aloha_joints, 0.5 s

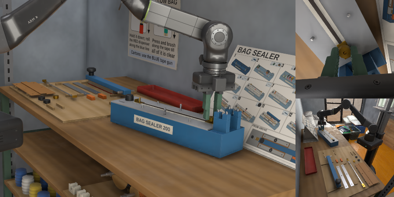R joints 45 64 43 0 73 74, 507 -540 98, 0 0 -100, 87 -49 0, 19. Torso joints 523. Base. Camera -607 -1275 461, 73 64 -24, 67 -75 4
[0.786, 1.120, 0.744, 0.003, 1.273, 1.293, 0.18, 0.523, 0.000, 0.000, 0.000]

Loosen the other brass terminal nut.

[0.785, 1.121, 0.741, 0.003, 1.281, 0.186, 0.00, 0.523, 0.000, 0.000, 0.000]
